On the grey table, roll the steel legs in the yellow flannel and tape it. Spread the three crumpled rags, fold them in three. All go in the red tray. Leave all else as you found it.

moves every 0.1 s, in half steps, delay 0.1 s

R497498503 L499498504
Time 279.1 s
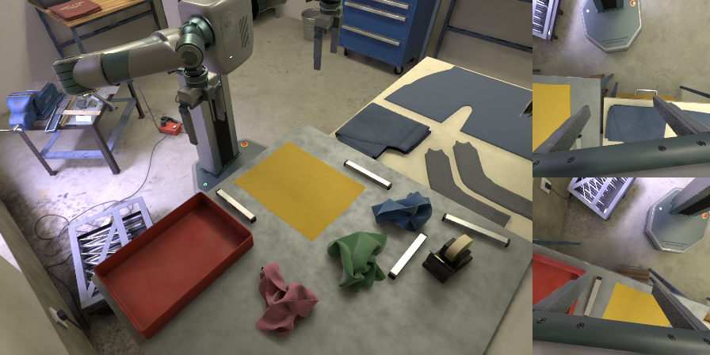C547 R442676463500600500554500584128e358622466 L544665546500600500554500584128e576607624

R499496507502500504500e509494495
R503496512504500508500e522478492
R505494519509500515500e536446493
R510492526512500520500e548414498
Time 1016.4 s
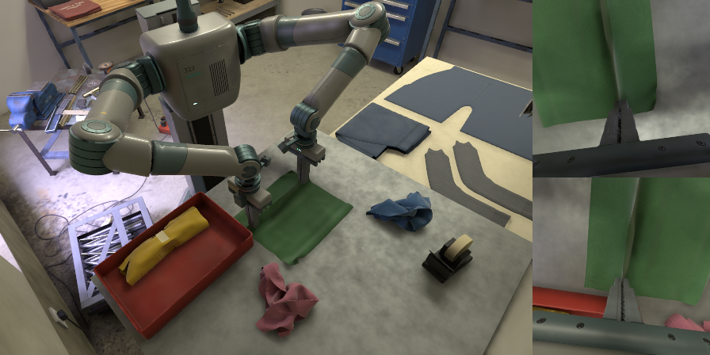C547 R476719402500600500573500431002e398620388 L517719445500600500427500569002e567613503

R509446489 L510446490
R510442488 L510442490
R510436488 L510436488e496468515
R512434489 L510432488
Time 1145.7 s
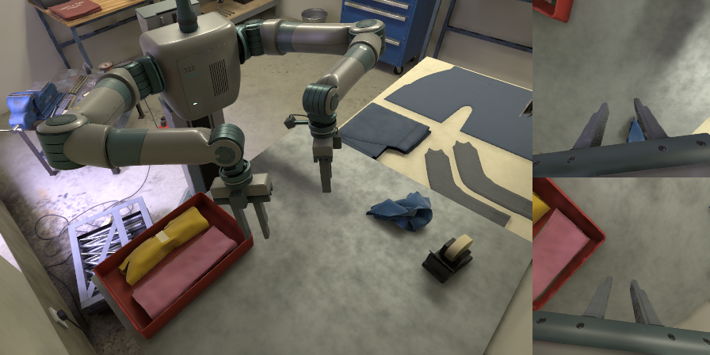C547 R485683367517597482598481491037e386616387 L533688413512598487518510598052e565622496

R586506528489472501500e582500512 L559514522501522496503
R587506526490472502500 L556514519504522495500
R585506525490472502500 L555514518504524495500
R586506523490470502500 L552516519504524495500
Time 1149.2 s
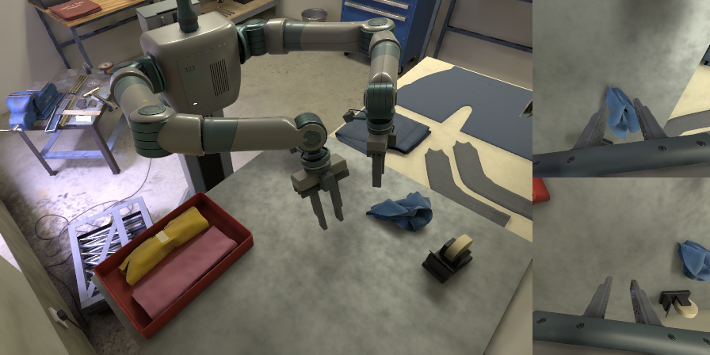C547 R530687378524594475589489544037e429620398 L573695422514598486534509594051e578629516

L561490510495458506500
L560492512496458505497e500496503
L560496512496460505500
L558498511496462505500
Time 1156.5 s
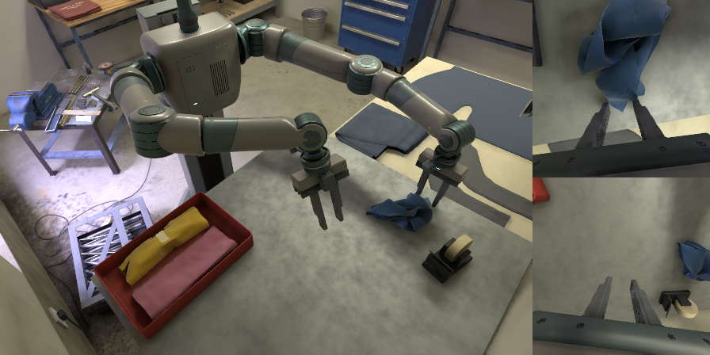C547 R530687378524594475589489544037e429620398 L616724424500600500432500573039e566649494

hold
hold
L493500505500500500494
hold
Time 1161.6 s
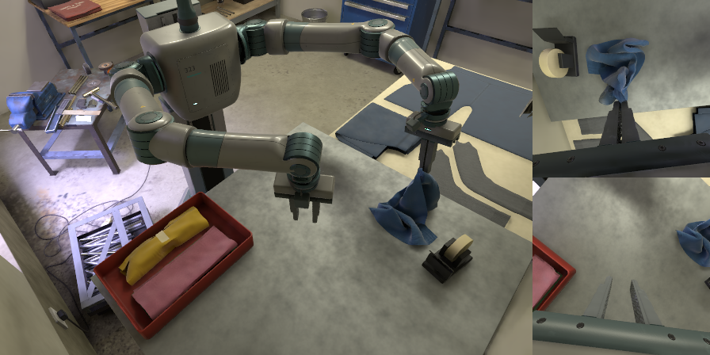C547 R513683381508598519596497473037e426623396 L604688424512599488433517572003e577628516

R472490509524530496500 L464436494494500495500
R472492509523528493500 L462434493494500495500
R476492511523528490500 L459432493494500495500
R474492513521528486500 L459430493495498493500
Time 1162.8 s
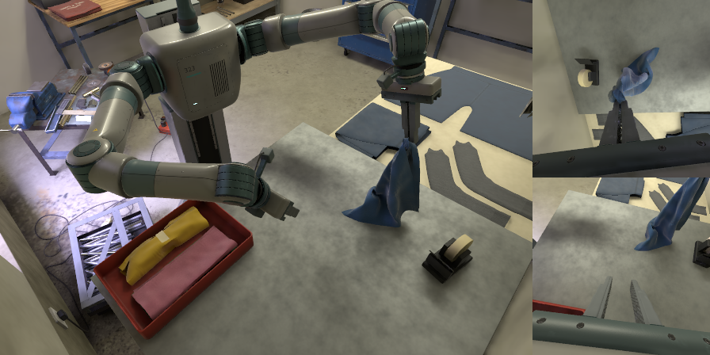C547 R502680386541582541574496433037e395632385 L585656420521595478434530568003e574612518

R483490517520528485500 L455430492493498492500
R486492517520526485500 L453430491492498494500
R488490518518524484500 L453432491494498495500
R488492518517524483500 L455434492494498495500
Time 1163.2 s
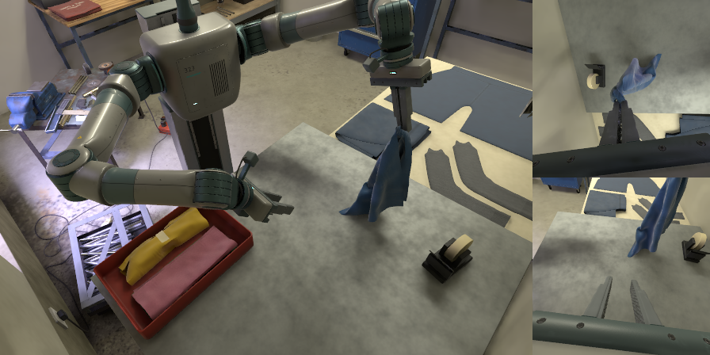C547 R500679389555573542562498421037e382637384 L577644418525593475434536567003e571606517

R491492518513522480500 L455436492
R491492518512522479500e442522502 L455438492495500496500
R493490518509520479500 L454438494495500496500
R495492519509520479500 L457442493495500496500
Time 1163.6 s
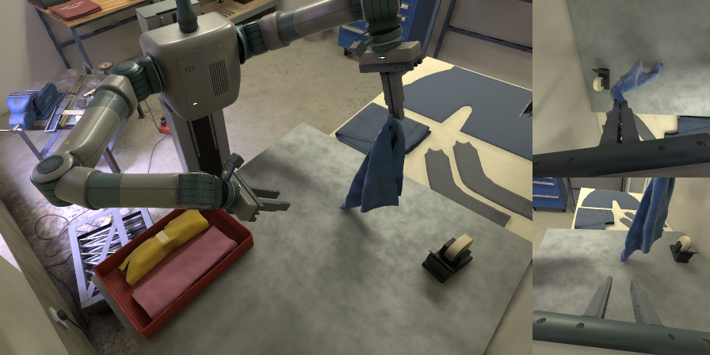C547 R499678391568563539551498414037e371642384 L570634416527592473435539565003e568600514

R497492520509520479500 L457442493495500496500
R498492519511520480500 L457444493497500495500
R498492519511520480500 L457446493
R498492519508520481500 L457446493495500496500
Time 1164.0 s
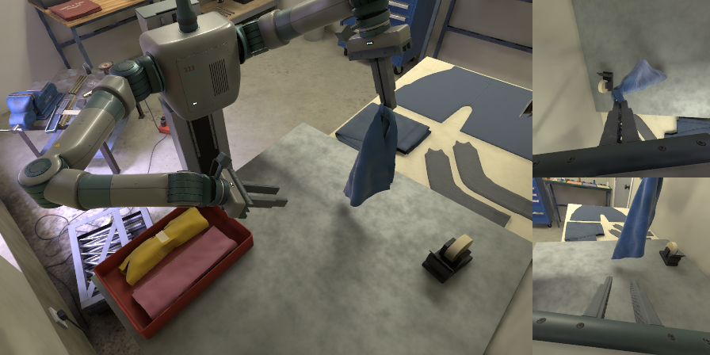C547 R498677394580551532539498408037e360645385 L562624415530591471436542564003e562593512

R499492520508520481500 L459448493495500496500
R501492521508520481500 L459448493495500496500
R501490521509520479500 L458448495495500496500
R499492520509520479500 L459450493495500496500
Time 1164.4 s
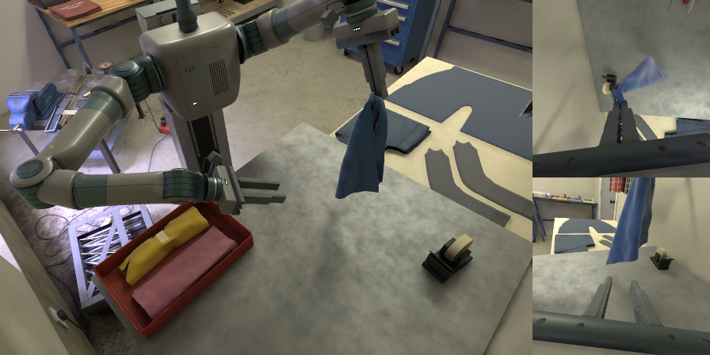C547 R498676397587542525529498404037e355647386 L556616413532590469437544563003e559589510

R500492516507516482500 L465456495
R499492514506512487500 L474466497497500497500
R501494511 L484480500
R501496508503504497500
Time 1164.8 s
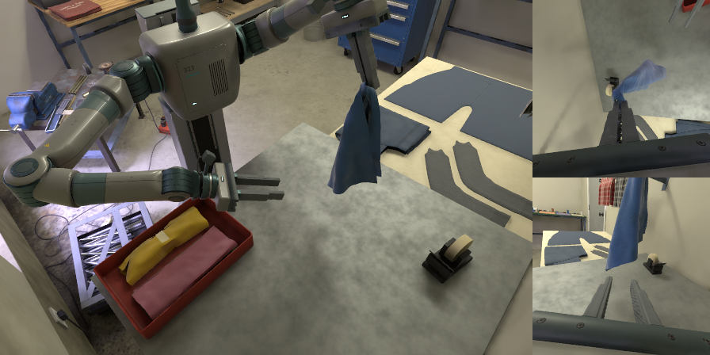C547 R498675399593531518519500402037e351646388 L549609412533588467437547562003e554585508

hold
hold
hold
hold
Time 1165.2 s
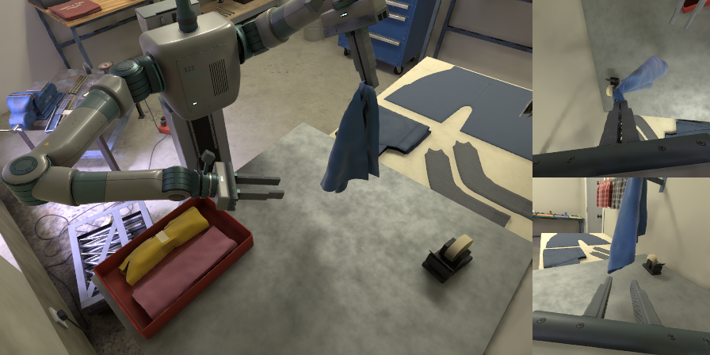C547 R498675399593531518518500402037e351645388 L549609412533588467437547562003e554584508

hold
R502498504 L500498503
R503498505 L503500503
R505498507 L505500504
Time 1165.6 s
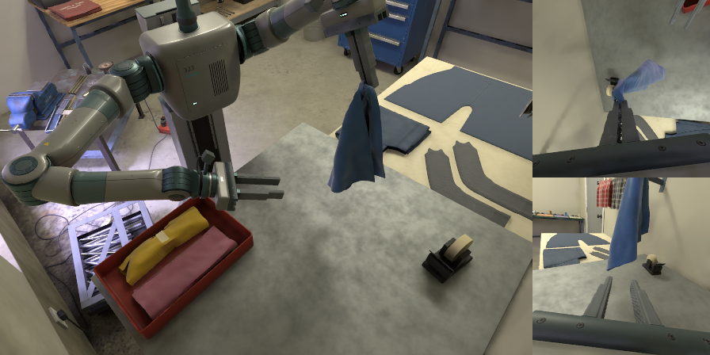C547 R498675399593531518518500402037e351645388 L549609412533588467437547562003e554584508

L505500504
hold
hold
hold
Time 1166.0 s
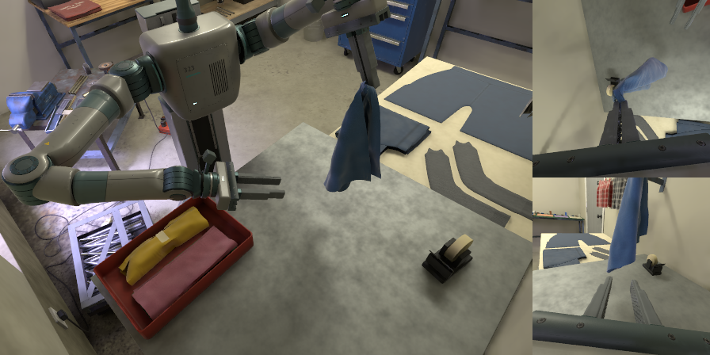C547 R499675399593531518518500402037e351644387 L550609412533588467437547562003e554585508

hold
hold
hold
hold
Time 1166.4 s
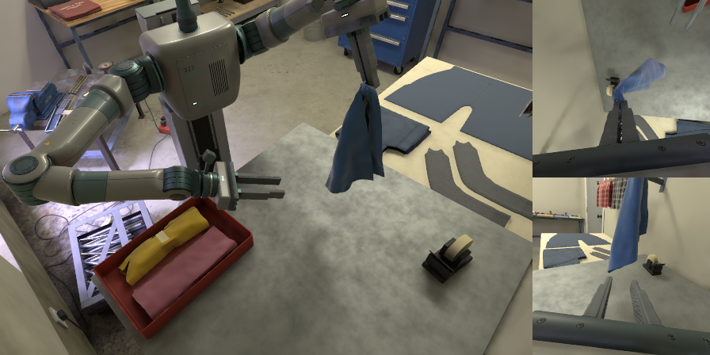C547 R499675400593531518518500402037e351644387 L550609412533588467437547562003e554585508

hold
hold
hold
hold
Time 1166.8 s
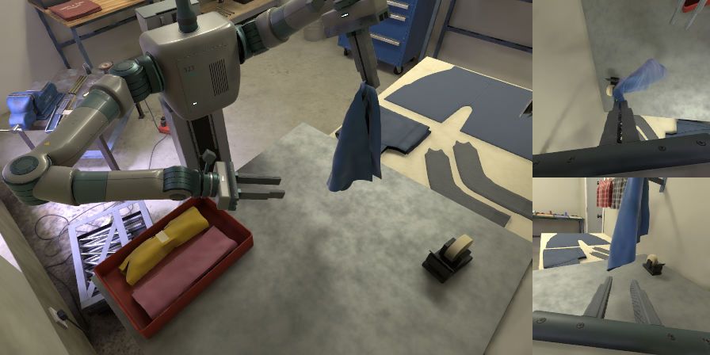C547 R499675400593531518518500402037e351644387 L550609412533588467437547562003e554585508

hold
hold
hold
hold
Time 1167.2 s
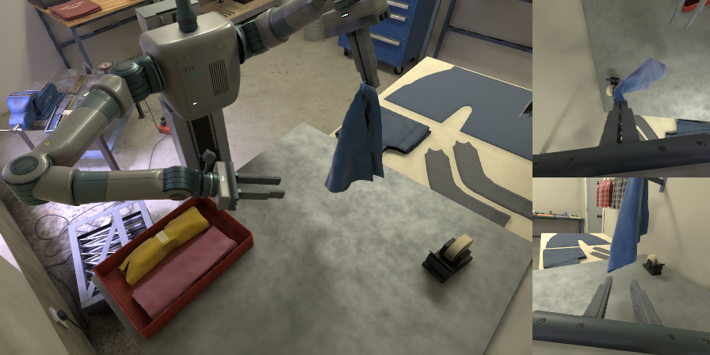C547 R499675400593531518518500402037e351644387 L550609412533588467437547562003e554585508

hold
hold
hold
hold
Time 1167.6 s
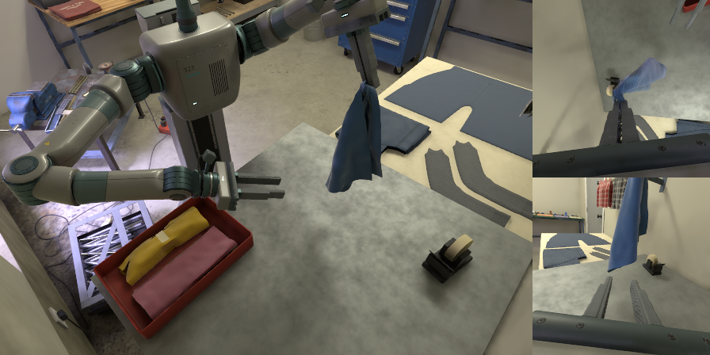C547 R499675400593531518518500402037e351644387 L550609412533588467437547562003e554585508

hold
hold
hold
hold
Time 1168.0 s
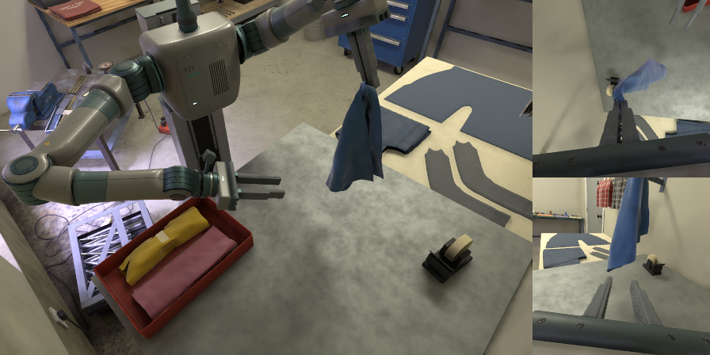C547 R499675400593531518518500402037e351644387 L550609412533588467437547562003e554585508

hold
hold
hold
hold
hold
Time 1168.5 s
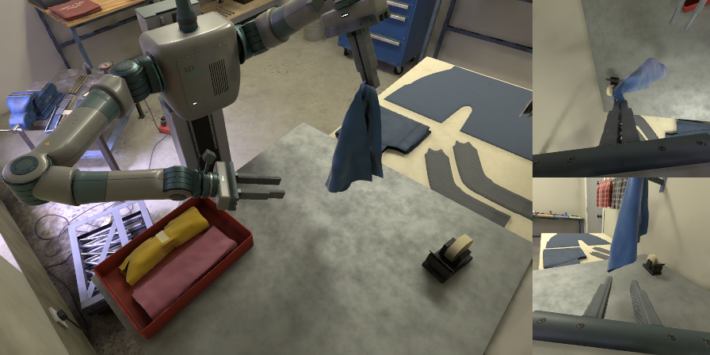C547 R499675400593531518518500402037e351644387 L550609412533588467437547562003e554585508

hold
hold
hold
hold
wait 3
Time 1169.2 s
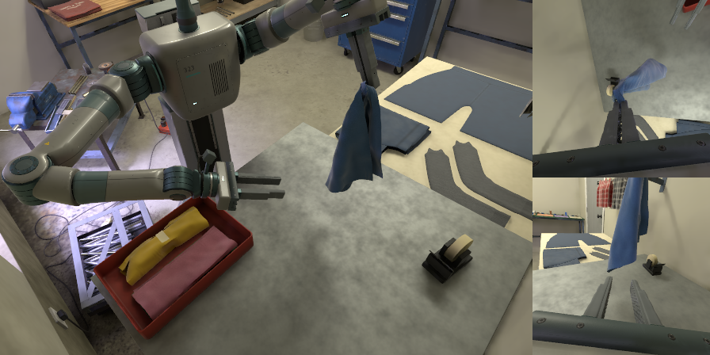C547 R499675400593531518518500402037e351644387 L550609412533588467437547562003e554585508

hold
R500498503 L499498504501506498500
R500498500498498499500 L497500503505512497500
R500496497 L497500503508518493500
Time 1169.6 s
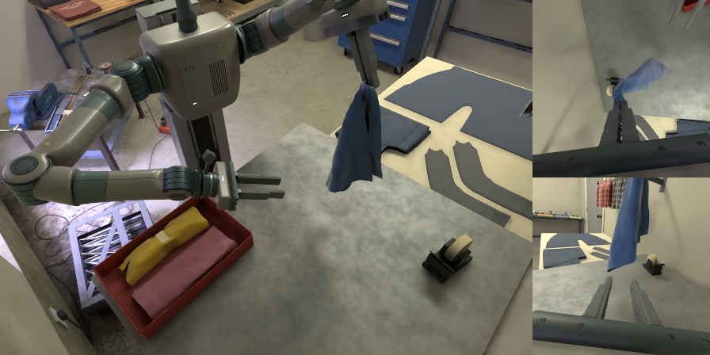C547 R499675399593531518519500402037e351645387 L550609412533588467439547564003e554585508

R502496494500496497500 L497502503511524493500
R501494493501496498500 L495502503512528492500
R501496493501494498500 L496504505512530492500
R501494493 L496504505512530492500
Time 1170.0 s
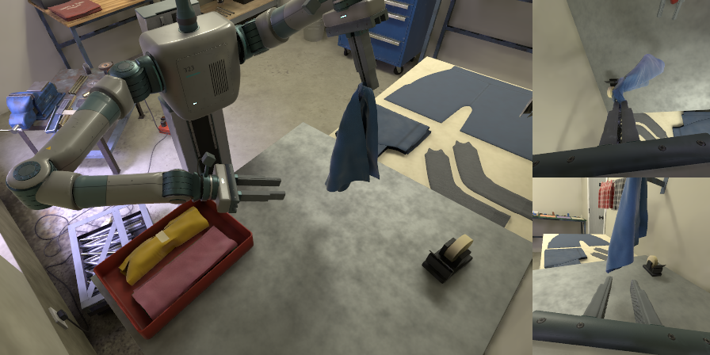C547 R499675398593530520521500402037e351649388 L549610412532589468450545574003e554585507

R501494493500494497500 L496502505512530492500
R502494494 L496502505512532492500
R503494493500496497500 L495502503512532492500
R503494493500496497500 L495504503512532492500
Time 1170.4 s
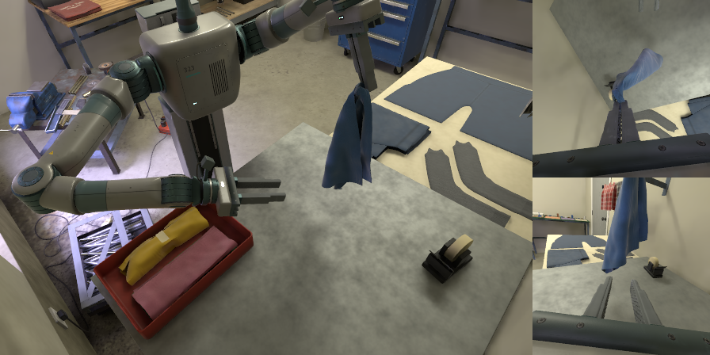C547 R499674396593529523524500403037e351653388 L549611412531590468466542585003e554585507

R503494493500496500500 L496504505513530493500
R503494493500496500500 L496504505513530493500
R503492493500494500500 L496504505513530493500e494500495
R503494493500494497500 L495504506512530492500
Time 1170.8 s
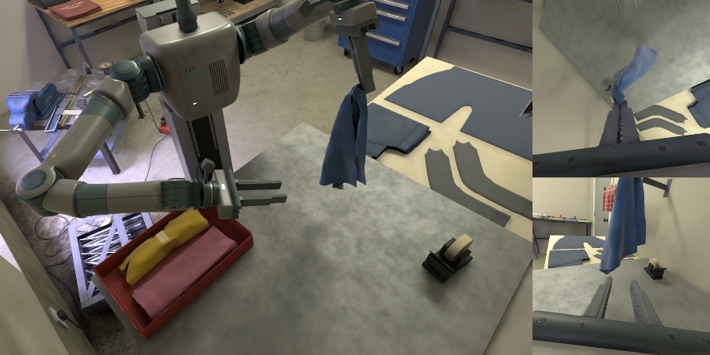C547 R500673394592529525526500404037e353656388 L548612412529591470486535593003e554586506

R505494494 L495502506512530492500
R504492495500496497500 L493502505512530492500
R507492495 L496502505512530492500
R507492495501496498500 L496504505511532493500
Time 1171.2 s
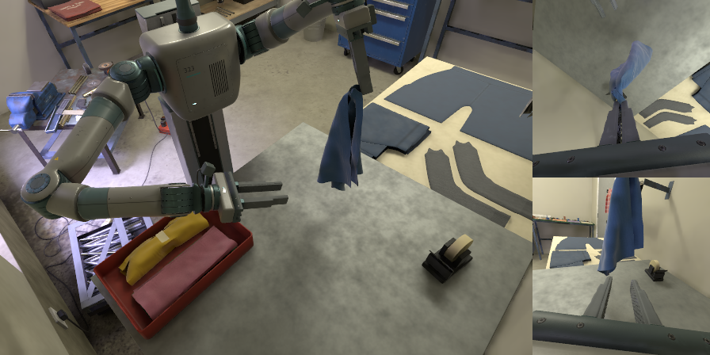C547 R500673393592527528529499404037e354659388 L547612413529591471504529596003e553586506

R508492496501496498500 L496504505511532493500
R507492495501494498500 L496504505511532493500
R508492496 L496504505511532493500
R508490496498496499500 L495504503511532493500
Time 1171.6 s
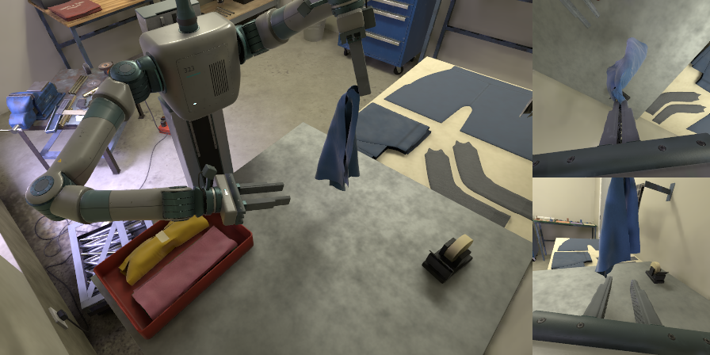C547 R501672392592526530531500405037e356660387 L547613413528592472521523595003e554586506

R508490496498496499500 L496504505511532493500
R510490498 L496504505511530493500e494496498
R511490496501496498500 L496504505511530493500e490486502
R511490496501496498500 L495502506511530493500
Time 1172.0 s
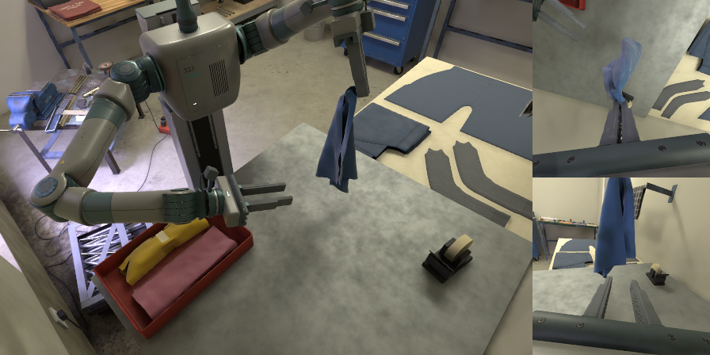C547 R503671390591526532533499406037e358661387 L546614413526593473538516591003e554587505

R510490498501494498500 L495502506511532493500
R511490496 L496502505511532493500
R511490499501496498500 L496504505512532494500
R511490496500496497500 L496504505512532494500
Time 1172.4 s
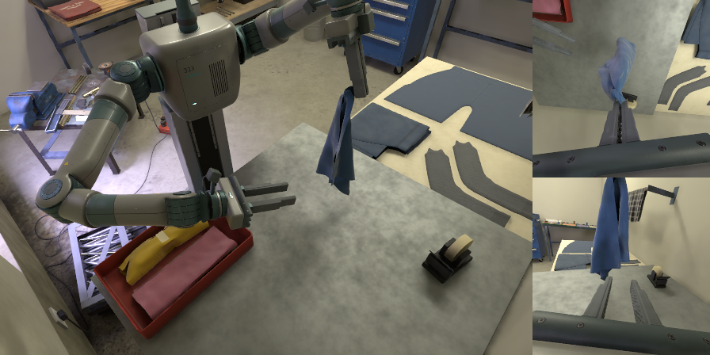C547 R505669389590525535536500407037e361663387 L545615413525593474555509583003e553585506

R510490498 L496504505511530493500
R508490499498496499500 L496504505508526493500
R508492499500496500500 L496502505507520495500
R504494501
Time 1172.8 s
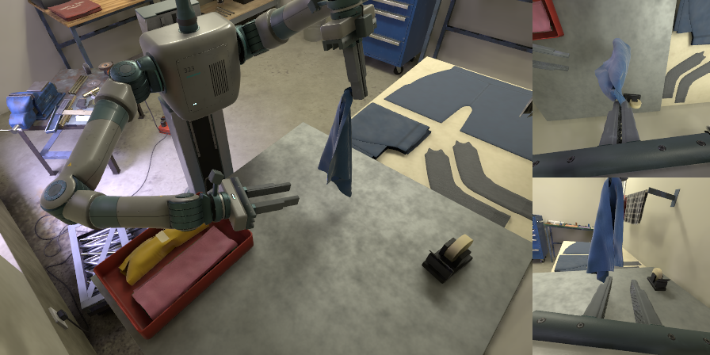C547 R506668388590524537538499408037e364663386 L545616413524594475568502573003e553586505

L499500504503506500500
hold
hold
hold
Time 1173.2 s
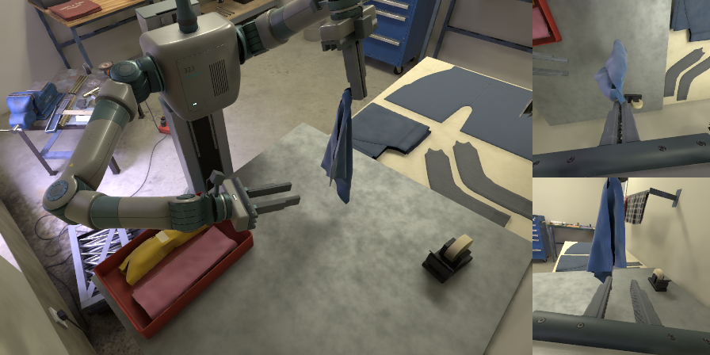C547 R507668388589524538539500408037e365663386 L545616413524594476571500570003e553586505

hold
hold
hold
hold
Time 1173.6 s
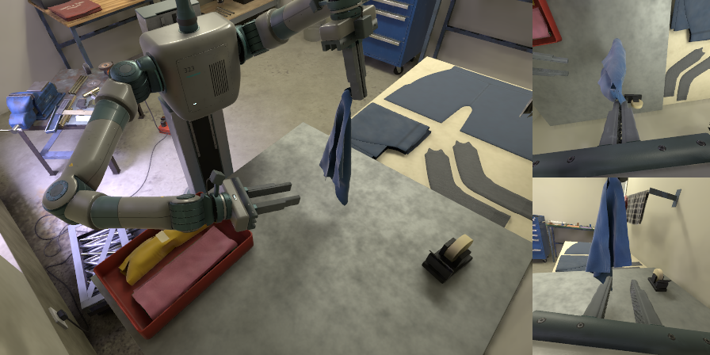C547 R507668388589524538539500408037e365663386 L545616414524594476571500571003e553586505

hold
hold
hold
hold
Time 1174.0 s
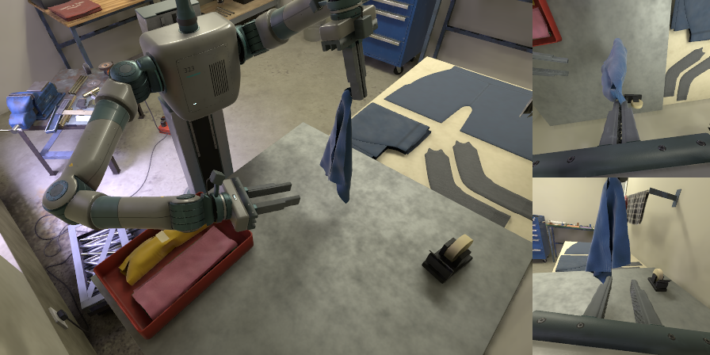C547 R507668388589524538539500408037e365663386 L545616414524594476571500571003e553586505

hold
hold
hold
hold
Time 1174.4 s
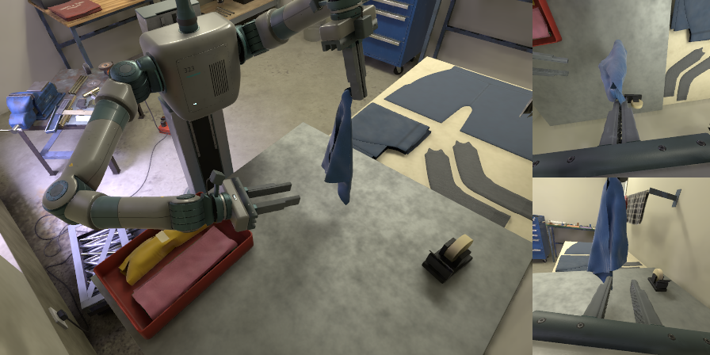C547 R507668388589524538539500408037e365663386 L545616414524594476571500571003e553586505

hold
hold
hold
hold
